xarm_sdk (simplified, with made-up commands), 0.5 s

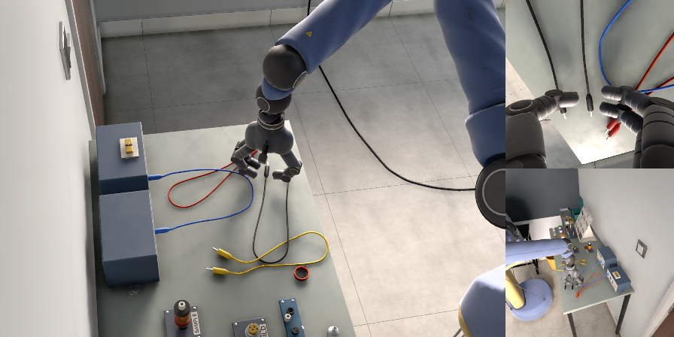R 367 -668 19, -1 1 -100, 75 -66 -1, 33, tips 0 -28 159, 15 27 160, -15 27 160. Base. Camera 882 181 1248, -31 -55 -77, -90 42 6
arm.set_servo_cartesian([366.9, -667.5, 19.2, -179.3, -0.1, 48.6])
arm.set_gripper_position(184)
arm.move_thumb(0.0, -28.4, 158.8)
arm.move_index(15.2, 26.9, 159.8)
arm.move_middle(-15.2, 27.0, 160.1)
base.move(0.0, 0.0, 0.0)

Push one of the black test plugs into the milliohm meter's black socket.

arm.set_servo_cartesian([366.4, -670.2, 2.9, -179.2, -0.6, 48.1])
arm.set_gripper_position(107)
arm.move_thumb(0.0, -23.5, 158.8)
arm.move_index(15.2, 17.8, 159.8)
arm.move_middle(-15.2, 17.8, 160.1)
